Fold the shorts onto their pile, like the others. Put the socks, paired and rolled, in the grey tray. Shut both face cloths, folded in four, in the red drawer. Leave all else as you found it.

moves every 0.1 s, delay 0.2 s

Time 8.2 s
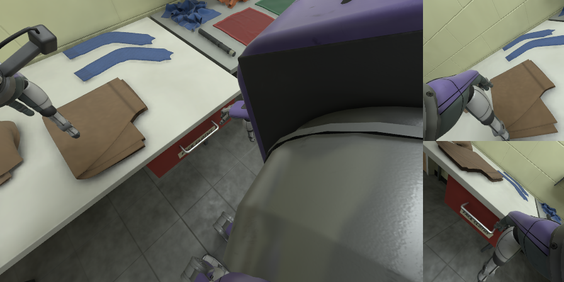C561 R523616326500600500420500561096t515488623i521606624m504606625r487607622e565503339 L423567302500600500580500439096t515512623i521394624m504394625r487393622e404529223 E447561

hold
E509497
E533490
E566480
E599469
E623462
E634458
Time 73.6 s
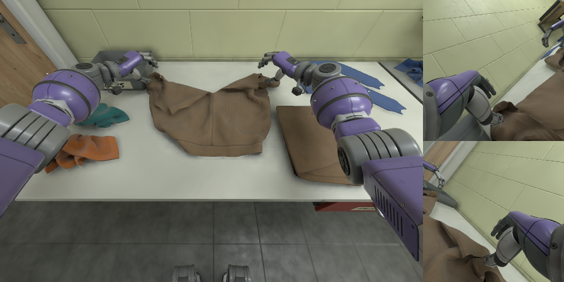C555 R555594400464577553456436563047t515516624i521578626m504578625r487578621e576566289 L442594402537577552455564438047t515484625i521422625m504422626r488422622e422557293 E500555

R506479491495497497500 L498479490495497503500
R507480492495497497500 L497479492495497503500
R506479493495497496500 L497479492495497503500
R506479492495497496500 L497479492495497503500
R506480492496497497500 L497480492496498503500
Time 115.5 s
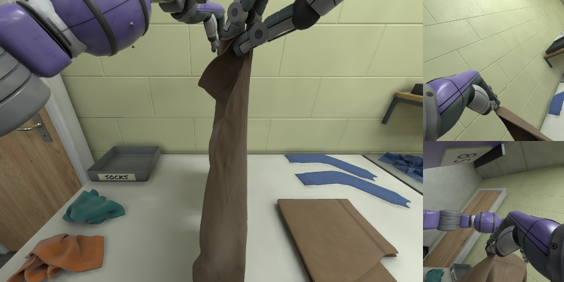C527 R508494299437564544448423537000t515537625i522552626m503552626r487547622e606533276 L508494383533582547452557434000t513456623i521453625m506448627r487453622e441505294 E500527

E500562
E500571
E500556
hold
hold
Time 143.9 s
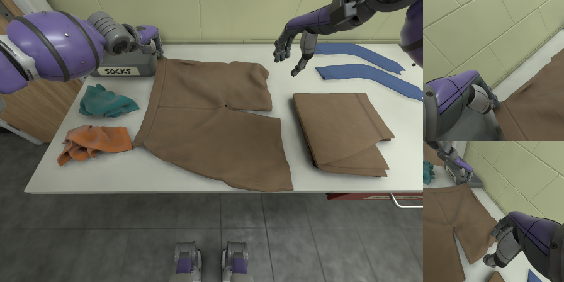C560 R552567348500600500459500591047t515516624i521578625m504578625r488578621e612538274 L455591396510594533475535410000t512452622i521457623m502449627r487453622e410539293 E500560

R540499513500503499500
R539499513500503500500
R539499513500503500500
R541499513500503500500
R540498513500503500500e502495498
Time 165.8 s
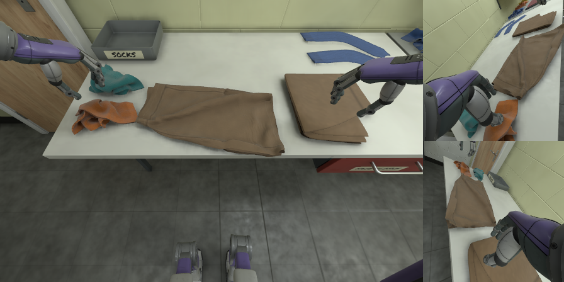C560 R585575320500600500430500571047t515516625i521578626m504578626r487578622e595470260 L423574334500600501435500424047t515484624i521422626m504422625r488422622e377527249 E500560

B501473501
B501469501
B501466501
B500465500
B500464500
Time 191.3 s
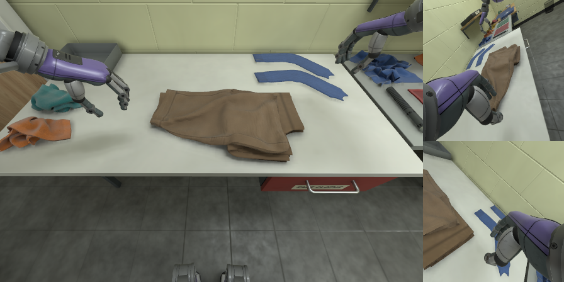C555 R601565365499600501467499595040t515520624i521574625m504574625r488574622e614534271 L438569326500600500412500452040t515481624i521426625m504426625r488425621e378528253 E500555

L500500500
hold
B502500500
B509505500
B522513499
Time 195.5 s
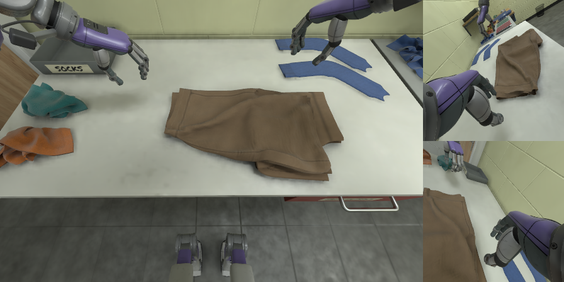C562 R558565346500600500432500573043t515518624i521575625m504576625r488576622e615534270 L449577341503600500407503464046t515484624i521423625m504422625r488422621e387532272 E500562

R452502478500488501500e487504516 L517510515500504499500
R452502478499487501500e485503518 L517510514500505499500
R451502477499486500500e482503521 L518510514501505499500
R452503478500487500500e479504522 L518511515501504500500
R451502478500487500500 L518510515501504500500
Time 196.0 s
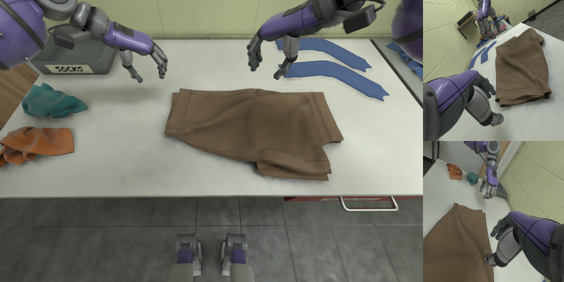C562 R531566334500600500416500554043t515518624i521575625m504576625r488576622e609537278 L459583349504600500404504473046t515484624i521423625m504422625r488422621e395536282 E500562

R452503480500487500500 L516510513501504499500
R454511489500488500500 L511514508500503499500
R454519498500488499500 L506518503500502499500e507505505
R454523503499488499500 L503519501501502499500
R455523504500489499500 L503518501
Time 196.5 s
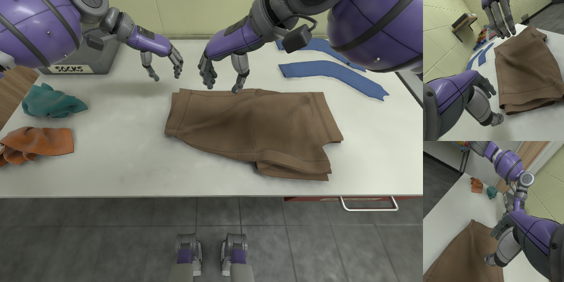C562 R505569324501600500405501532043t515518624i521575625m504576625r488576622e594540291 L467589356505600501402505480046t515484624i521423625m504422625r488422621e405540290 E500562

R455524503500489499500 L504519499500501499500
R456523503500489499500e457506514 L503519499500501499500
R456523504500488499500 L502517500
R458522504500489499500 L501515500500501500500
R472522501500493499500 L500514500
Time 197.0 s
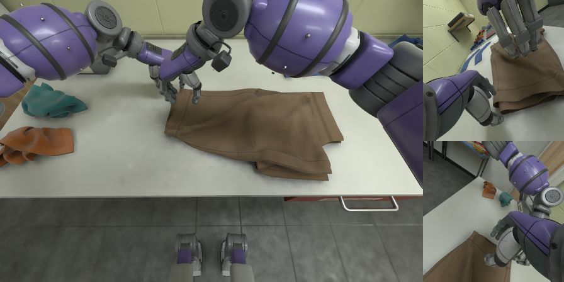C562 R481582325504600499401504511043t515518624i521575625m504576625r488576622e571546301 L469599356507600501402507483046t515484624i521423625m504422625r488422621e407544291 E500562

R489519500 L499513500
R497519500 L500511500
R498519501 L501508500
R497520500 L500508500
R496519500 L500508500
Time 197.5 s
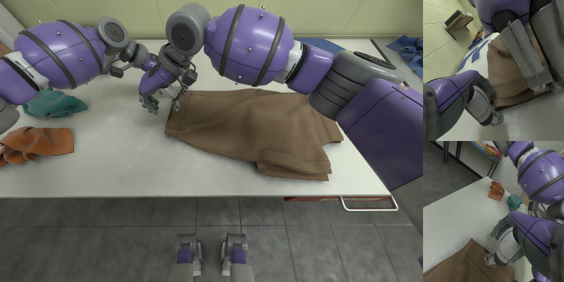C562 R468593327505600500400505500043t515518624i521575625m504576625r488576622e558550303 L469606356507600501402507483046t515484624i521423625m504422625r488422621e409547291 E500562

R498517500
R500515500 L500502500
R500514500
R500514500 Li500499501
R500511500
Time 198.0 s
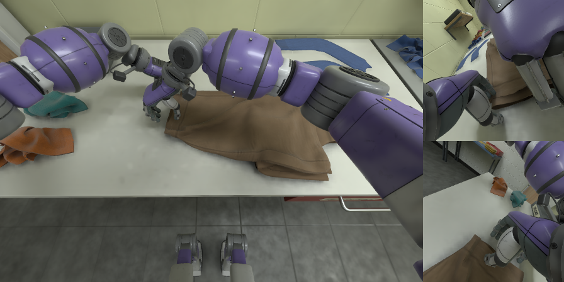C562 R467602327505600500400505500043t515518624i521575625m504576625r488576622e557555301 L470609356507600501402508484047t515484624i521423625m504422625r488422621e409549291 E500562

R500509501
R500508501
R500507500 Li501499500
R500505500
Rt500500501
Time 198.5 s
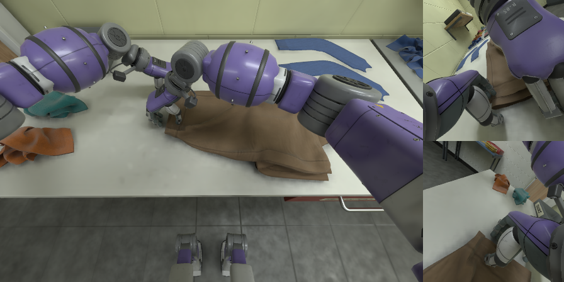C562 R467608327505600500400505501043t515518624i521575625m504576625r488576622e556558300 L470609356508600501402508484047t515484624i521423626m504422625r488422621e409549291 E500562

hold
Li500498500
Rt500503500i500498500m500497500r500497500 Lt500497500i500503500m500503500r500502500
R502503500500500500500t500506500i500495500m500495500r500495500 L501502500t500495500i500505500m500505500r500504500
R503502500500500499500m500495500r500495500e502497501 L502502500500500500500i500505500m500505500r500505500
R503502501i500496500m500495500r500495500e502496502 L502502500500500499500t500496500i500506500m500505500r500505500
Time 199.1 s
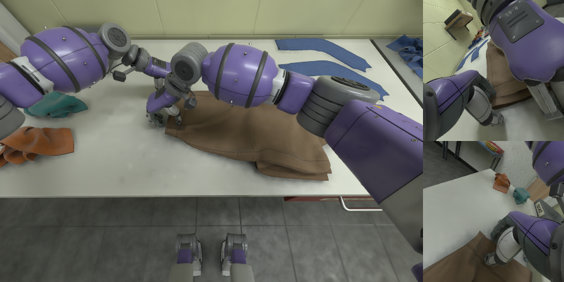C562 R467609327506600500400506501041t515518625i521574625m504574625r488575622e556559300 L470609356508600501402508483045t515483624i521423626m504423625r488423621e409549291 E500562

R502503501500500499500t500505500i500496500m500495500r500495500 L502502500500500499500t500496500i500506500m500505500r500504500
R503503500500500499500t500505500i500496500m500495500r500495500 L502502500500500499500t500496500i500506500m500505500r500504500
R503502500500500499500t500505500i500496500m500495500r500495500 L503503500t500496500i500506500m500505500r500504500
R503502500500500499500t500506499i500495500m500495500r500495500 L503503501500500499500t500496500i500506500m500505500r500504500
R502503500500500499500t500506500i500495500m500495500r500495500 L502503500t500496500i500506500m500505500r500504500
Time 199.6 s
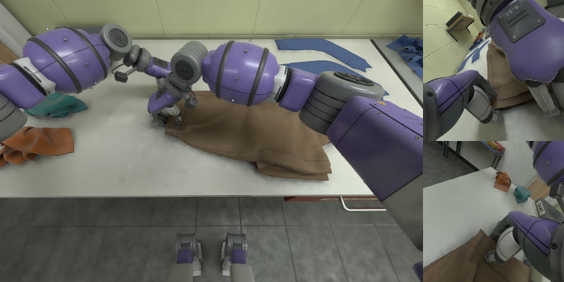C562 R468609327508600500400508501028t515524625i521567625m504566625r488567622e556557300 L471609357510599502402510483031t515477624i521431626m504431625r488430621e410549291 E500562

R503503500500500499500t500506500i500495500m500495500r500495500 L502503500500500499500t500495500i500506500m500505500r500504500
R503502501500500499500i500495500m500495500r500495500 L502503500500500499500t500495500i500507500m500505500r500504500
R503503501500500498500t500507500i500495500m500494500r500495500 L503503500500500499500t500494500i500508499m500505500r500504500
R502503500t500507500i500494500m500494500r500495500 L503503500500500499500t500494500i500508499m500505500r500504500
R503503500499500499500t500507499i500494499m500494499r500495500 L502503501t500494499i500508499m500505500r500504500
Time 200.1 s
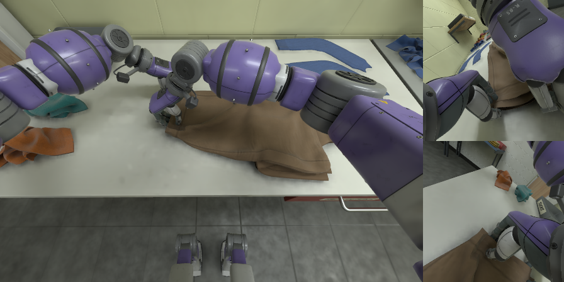C562 R470609327510599500401510501016t515529625i521561626m504560626r488559622e557556301 L473608357512599502402512483020t515473625i521438626m504438625r488436621e410550291 E500562

R503503500499500499500t500503499i500493499m500493499r500495500 L502503501500500499500t500493499m500505500r500504500
R503503501i500493500m500494500r500495500 Lt500493499i500506499m500505500r500504500
Rm500494500r500495500 L500503500i500501499m500505500r500504500
Ri500493498m500494499r500495500 Lt499494500m500505500r500504500
Rt501511497i499493497m500496498 Lm500506500r500504500
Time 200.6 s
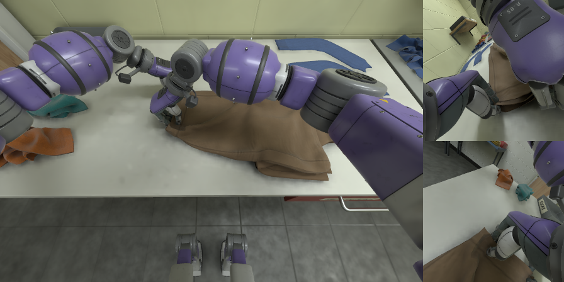C562 R470609327512599500401512500007t515532625i521554627m504552626r488552622e557556301 L474608357514599503402515483006t516466625i521445626m504446626r488442621e411551291 E500562

Rt503527491i498485494m501493496 Lt499494500m500506500r500504500
Rt505540482i497479490m501489493 Lt499492499m500506499r500504500
Rt506542478i498476487m501487492 Lt499494499m500504498r500506500
R501499500t506541478i498475487 L499500500t501478492i499511496m501508495r500505500
R501494500t506541478m502486492 L500495500t503465483i499519492m501512493r500504500
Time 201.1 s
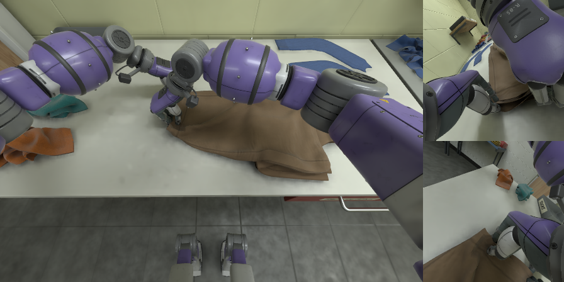C562 R471609327512599500401512500001t515534625i521551626m504551626r488547622e557556301 L475608357514599503402515483002t516463626i521443625m504450627r488448621e411551291 E500562

R501490500 L501490500t505458476i499524489m501514492
R501487499 L501487500i498523489e497490502
R502483499500500501500t506541478i496474487m503486493 L502483500500500502500
R504479500500500503500 L503479500499500504500m501512493
R506475500500500505500t506542478 L505475499499500506500
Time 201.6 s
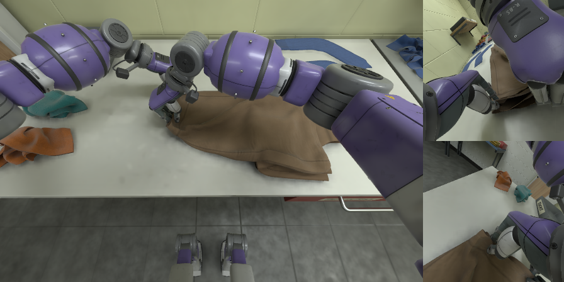C562 R471604326512599500401512500000t515535624i522551626m502550625r488547622e558554301 L475604357513599503402514483000t516457624i522444626m505452625r488453622e410549291 E500562

R507474499500500506500i496475486m502485492 L506474499499500506500
R506474499500500506500 L507474499499500506500
R506476499500500505500i496474486 L507475499498500506500i497525488
R509474499499500503500 L509473500499500505500
R513471498499501502500 L513472499499499502500
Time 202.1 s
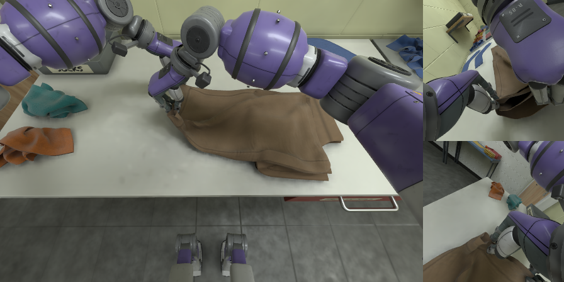C562 R474591326502600500400502500000t515535625i522551626m503549626r488547622e564551301 L477591356503600501401503483000t517457624i522444626m504453625r488453622e410540294 E500562

R516470498500502501500e516483501 L515472498e505483505
R517470498500502500500 L516472498500499500500
R517469498 L516471499500498500500
R517469498499501500500 L517471499
R519471498499502499500 L519472498500498500500
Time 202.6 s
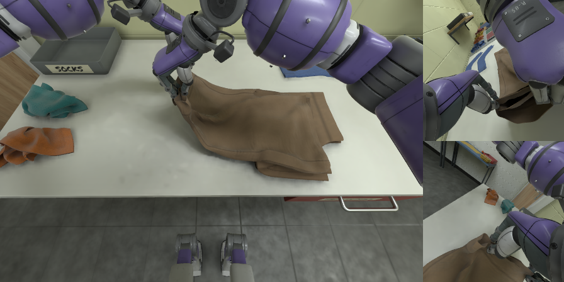C562 R481575325500600500400500503000t515535625i521551626m503549626r488547622e572544301 L484576356500600500402500481000t516457624i522443626m504453625r488453622e413532297 E500562

R523473498500502499500 L523475498500496500500
R527475498500502500500 L526476498500495500500
R528476498500503500500 L527477498500496500500
R527475498 L527477498500496500500e514483505
R526476497499502500500 L525478498500495500500
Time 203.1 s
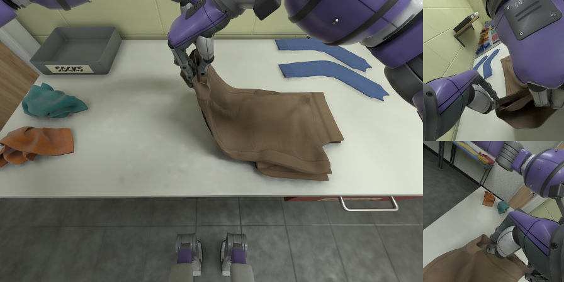C562 R494560324500600500400500506000t515535625i521551626m503549626r488547622e581538299 L496562355500600500403500475000t516457624i522443626m504453625r488453622e419525301 E500562

R520482498499502500500 L519482499500496499500
R510491499 L509492500
R501498500
L499500501501500500500
hold
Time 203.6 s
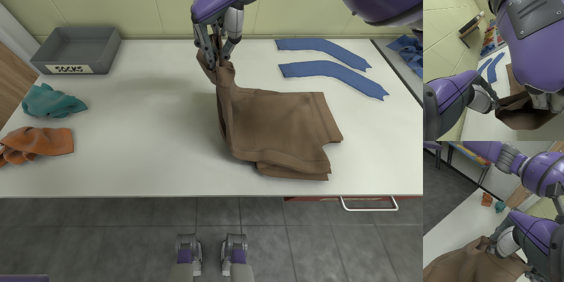C562 R503552323500600500400500509000t515535625i521551626m503549626r488547622e589533296 L505554354500600500405500470000t516457624i522443626m504453625r488453622e425518303 E500562

hold
hold
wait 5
L500500500 B500497500
B500493500
B500487500
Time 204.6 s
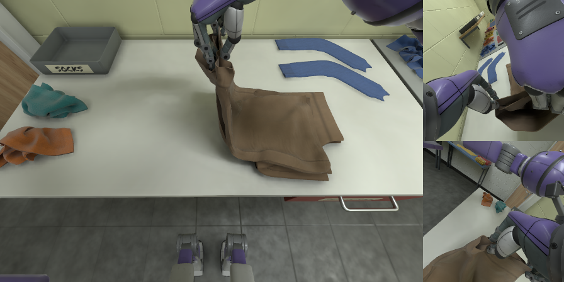C562 R503552323500600500400500509000t515535625i521551626m503549626r488547622e589533296 L505554354500600500405500470000t516457624i522443626m504453625r488453622e425518303 E500562

B500481500
B500476500
B501472500
B501469500
B501466500
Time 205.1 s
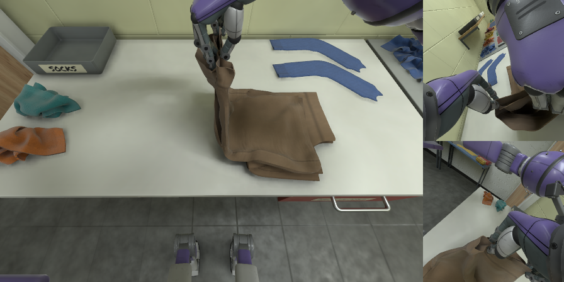C562 R503552323500600500400500509000t515535625i521551626m503549626r488548622e589533296 L506554354500600500405500470000t516457624i522443626m504453625r488453622e426518303 E500562

B500465500
B500464500
B501463500
B501463500
B501465500
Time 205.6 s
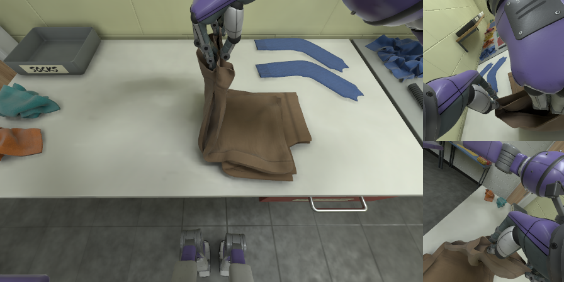C562 R503552323500600500400500509000t515535625i521551626m503549626r488547622e589533296 L506554354500600500405500470000t516457624i522443626m504453625r488453622e425518303 E500562

B501468500
B500472500
B500476500
B500480500
B501485500
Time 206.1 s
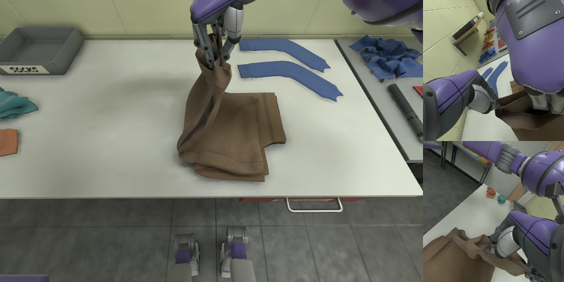C562 R503552323500600500400500509000t515535625i521551626m503549627r488547622e588533296 L505554354500600500405500470000t516457624i522443626m504453625r488453622e425518303 E500562

B500491500
hold
hold
hold
hold
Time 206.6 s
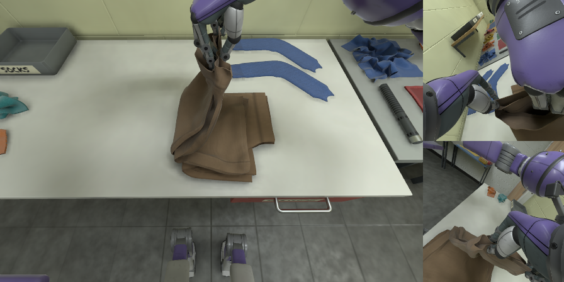C562 R503552323500600500400500509000t515535625i521551626m503549627r488547622e588533296 L505554354500600500405500470000t516457624i522443626m504453625r488453622e425518303 E500562

hold
hold
hold
hold
hold
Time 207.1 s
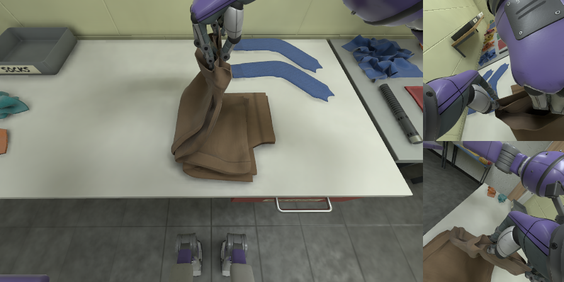C562 R503552323500600500400500509000t515535625i521551626m503549627r488547622e589533296 L505554354500600500405500470000t516457624i522443626m504453625r488453622e425518303 E500562

hold
hold
R500500500
hold
hold
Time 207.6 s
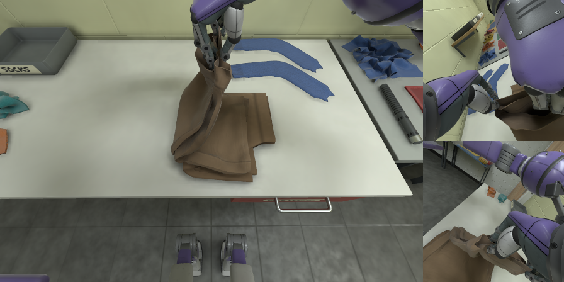C562 R503552323500600500400500509000t515535625i521551626m503549627r488547622e589533296 L506554354500600500405500470000t516457624i522443626m504453625r488453622e425518303 E500562

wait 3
R510506498 L509506499
R519513497 L518512497500499500500
R524516497 L523515497
R523516497 L522515497500499500500
R522516497 L521515497500499500500
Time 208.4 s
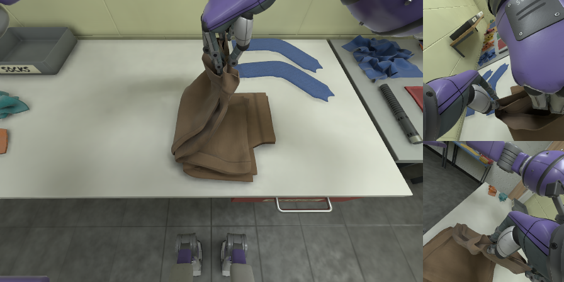C562 R508555322500600500400500509000t515535625i521551626m503549627r488548622e592535294 L510557353500600500405500469000t516457624i522443626m504453625r488453622e427519304 E500562

R522516497 L521514497500498500500
R524516498 L522514497
R523516497 L522515497500499500500e516503504
R519517498500499501500 L518517498500499501500e516503504
R516518499500499502500 L515517499499499502500e514504502
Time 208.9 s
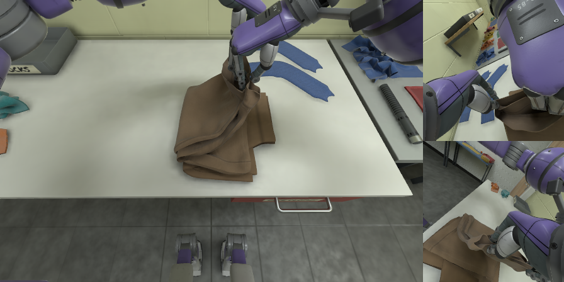C562 R521564321500600500400500509000t515535625i521551626m503549627r488548622e602540285 L522565351500600500406500467000t516457624i522443626m504453625r488453622e435522306 E500562

R515519499500499502500 L513518499499500502500
R515520499500498502500 L513519499499500502500
R515521498500498503500 L513520499499500503500
R514520498500499503500 L513519499499500503500
R514519499500499503500 L513518499499500503500
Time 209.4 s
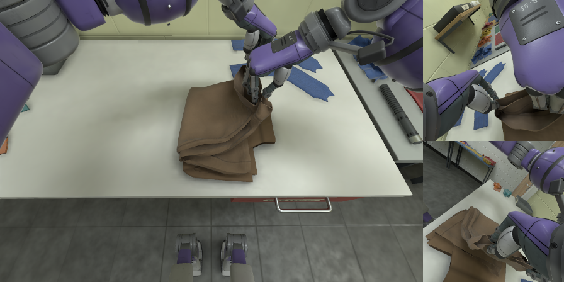C562 R529574320496600500400496506000t515535625i521551626m503549627r488548622e609544276 L530575351496600498406496466000t517457624i522443626m504453625r488453622e444525308 E500562

R514519499500498503500 L512518499
R513520499500498503500 L511519499499500503500
R512520499500498503500 L510519499499500503500
R512521498500498503500e506502489 L510520499499500503500
R510519499500498503500 L509519499499500503500
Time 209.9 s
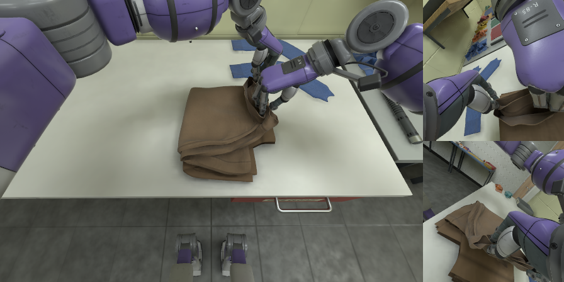C562 R536585320490599500401490503000t515535625i521551626m503549627r488548622e613547268 L536585350490599496406490466000t517457624i522443626m504453625r488453622e453530308 E500562

R507512499 L506512500
L502504500
hold
hold
R500500500
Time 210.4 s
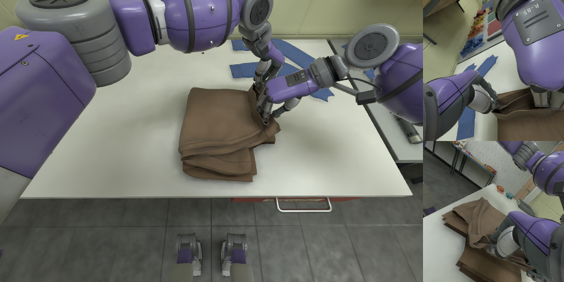C562 R539591319486599500401486501000t515535625i521551626m503549627r488548622e615549264 L539591349487599495407486467000t517457624i522443626m504453625r488453622e459533308 E500562

hold
R499500500
L499499501
Le501496501
hold
hold
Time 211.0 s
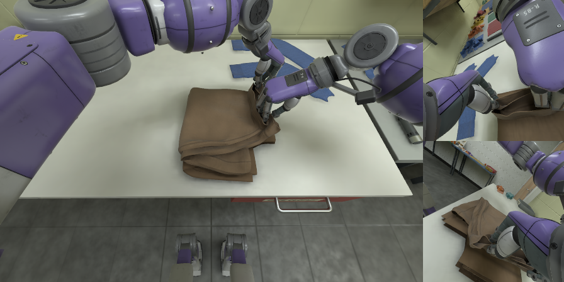C562 R539591319487599500401487501000t515535625i521551626m503549627r488548622e615549264 L539591350487599495407486467000t517457624i522443626m504453625r488453622e459533308 E500562

hold
R502502500500499506500 L502502500500500502500
R505504500500499513500 L503503500499500503500
R507505500500500515500 L504504500499500504500
R507505500500501515500 L505504500498500504500
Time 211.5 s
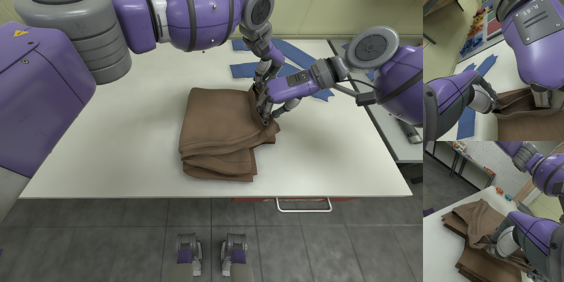C562 R539592319481598500402481500000t515536624i521551626m503549627r488548622e615549264 L539592350486599495407485467000t517457624i522443626m504453625r488453622e460532308 E500562

R506505500500501515500 L504504501498500504500
R506505500500500515500 L504504500499500503500
R506505500500500515500 L504504500499500503500
R506505500500500515500 L504504501499500504500
R506506500500500515500 L504504500499500504500
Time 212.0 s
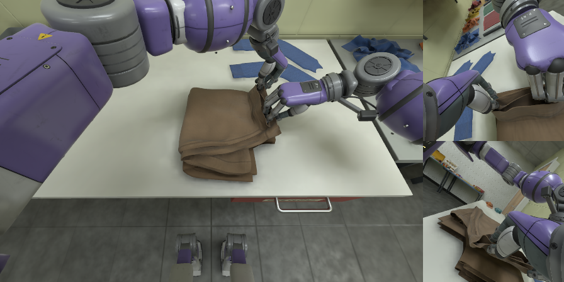C562 R542594319454589500411454501000t515536624i521551626m503550627r488548622e616554257 L541594350479598492408478467000t517456624i522443626m504453625r488453622e467532307 E500562

R505506499500500514500 L504503500499500503500
R503503499500500509500e498506498 L502502500
R501501500
hold
hold
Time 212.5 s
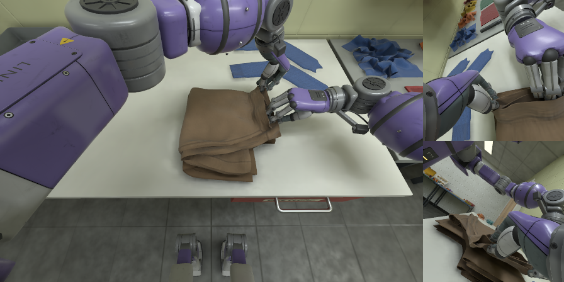C562 R543595319435576501424435500000t515536624i521551626m503550627r488548622e614560254 L542595349474596491409473468000t517456624i522443626m504453625r488453622e473533305 E500562

hold
R501501500t505540479m503485491 L501500501t504464478
R502501500t503530486i498482491m502492494r499504500 L502500501t502474486i498518492m501505496r499496501
R502501499t501510496i499499498m501505497r500508500 L503500501500500499500t500496496i499504497m500492499r499489501
R503501499t500494500i500512501m501513500r500519502 L503500501t499513500i500494499m500484501r500485501
Rt500491500i501512499m501514499r500514500 L503500501501500499500t498516501i500494499m500486500r501489500
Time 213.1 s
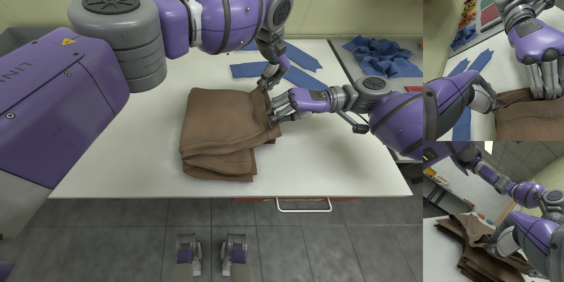C562 R544596319436577501423436500000t515537624i521553626m503551627r487550622e615559254 L543595350475596491409473468000t516456624i521442626m504453625r487451622e474533305 E500562

R502500500t500489501i500511499m501511499 L503500500501500499500t497517502i500493500m500485501r501492499
R503500500t500494501i500505499m500504499 L503500500500500499500t499507501i500496500m500494500r500495499
R504500500t500498500i500501500 L503499500500500498500m500497501
R508498500t500498500i500502500m500501500r500503500 L505495501501500496500t500502500i500498500m500498500r500496500
R512496500 L508492502502500495500t500502500m500498500r500497500
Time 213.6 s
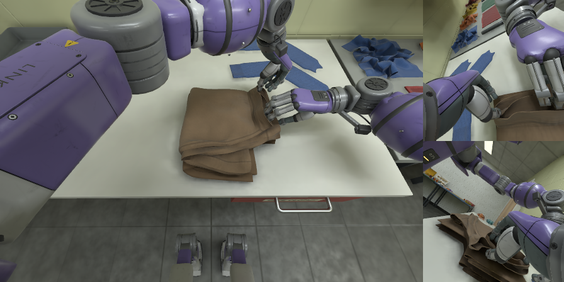C562 R545596319436577501423436501024t515527625i521566625m504566625r487565622e615559254 L545595350477597492409475468023t515472624i521435625m504434625r488436622e474533305 E500562

R515494501t500499500 L509490502503500494500
R516494501 L510489502503500493500
R515495500 L509489502502500493500
R515494500500500499500t500497500i500502500m500503500r500503500 L509488502502500493500t500503500i500497500m500497500r500497500
R518487500499505495500t500496500i500504500m500504500r500504500 L503484501502498495500t500504500i500496500m500496500r500496500
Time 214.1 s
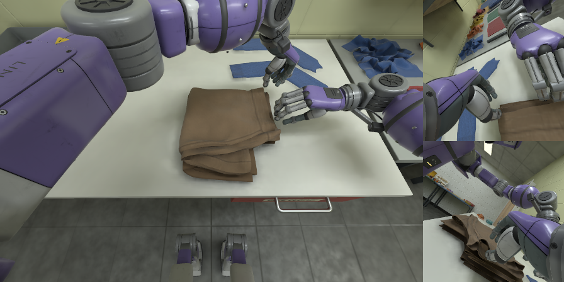C562 R552593319436577501423436501027t515526624i521568625m504567625r487568622e616557253 L549590351487599496407486467026t515474624i521433625m504432625r488432622e472533305 E500562

R520479500499509491500 L497478501502497496500e484486504
R521476500499511489500i500502500 L493475500501496496500r500498500
R521476501498511488500 L493475500501496496500
R522476501498512488500 L493475501501496496500
R522476502498512489500t500497500i500502500m500503500r500503500 L491476501501496497500t500503500i500497500m500497500r500497500
